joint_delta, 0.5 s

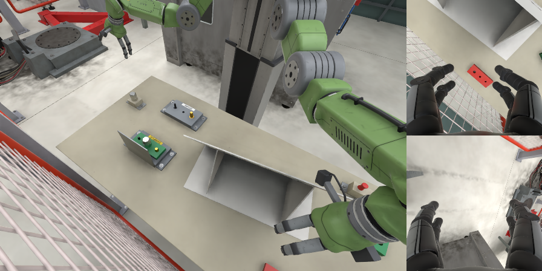R joints 53 -30 54 79 144 93 166, 307 -559 116, 13 -42 -90, 36 -83 43, 126, tips 18 -74 147, 18 74 147, -18 74 147, -18 -74 147. L joints 49 9 53 48 65 -141 -25, 440 537 205, 13 -11 -98, -81 56 -17, 75, tips 18 45 147, 18 -46 147, -18 -46 147, -18 46 147. Torso joints 830. Base. Camera 633 427 643, -41 -41 -82, -72 69 1

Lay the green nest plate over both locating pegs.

R500489522488501497502500t500500500i500500500m500500500r500500500 L601737294395366618460501t500500500i500500500m500500500r500500500 T497
